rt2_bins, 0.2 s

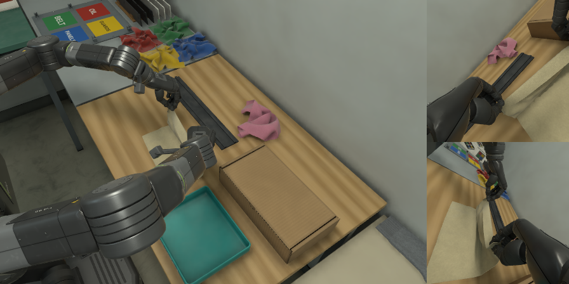R 549 -110 95, 12 18 -98, 52 83 21, 0, tips 17 49 121, 27 54 126, 4 53 125, -13 48 122, -28 50 110. L 576 110 89, 0 0 -100, -97 26 0, 0, tips 15 -50 119, 23 -55 124, 4 -52 123, -12 -51 122, -27 -53 110. Base. Camera 261 -646 841, 36 55 -76, 84 -54 0

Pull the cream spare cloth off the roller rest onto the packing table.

0 120 128 123 128 128 128 255 128 128 128 128 128 128 128 128 128 128 128 128 128 128 128 120 128 123 128 128 128 255 128 128 128 128 128 128 128 128 128 128 128 128 128 128 128 128 128 128
